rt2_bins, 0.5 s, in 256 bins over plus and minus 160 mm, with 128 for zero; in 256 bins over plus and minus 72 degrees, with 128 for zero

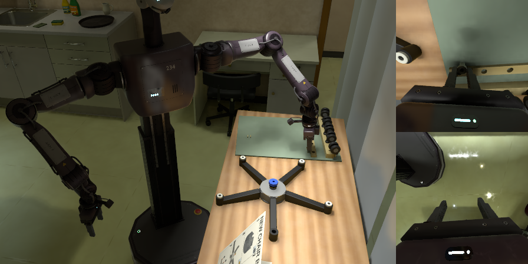R 286 -380 2, 0 0 -100, 86 -50 0, 75. L 253 668 47, 9 10 -99, -77 64 -1, 23. Base. Camera 1352 -314 1127, -77 28 -58, 37 93 -4

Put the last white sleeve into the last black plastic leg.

0 128 128 128 128 128 128 81 155 99 163 128 128 120 254 128 128 128
